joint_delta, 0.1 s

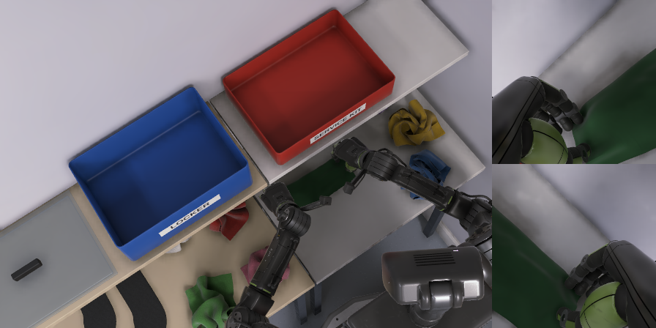R joints 18 26 -26 106 14 -69 25, 515 -179 28, 11 1 -99, 99 13 11, 23, tips 15 28 125, 21 65 126, 4 66 126, -12 67 122, -28 69 110. L joints 42 21 -64 97 11 -73 57, 521 35 28, 10 -1 -100, -99 13 -10, 23, tips 15 -28 124, 21 -66 125, 4 -66 125, -12 -66 122, -28 -68 110. Torso joints 428. Base. Camera -57 321 1932, 36 -13 -92, -55 -83 -10

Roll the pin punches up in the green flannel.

R496498498494496509501501t500500500i500500500m500500500r500501500l500500500 L495498498492494508502501t500499500i500500500m500500500r500499500l500500500 B500500500
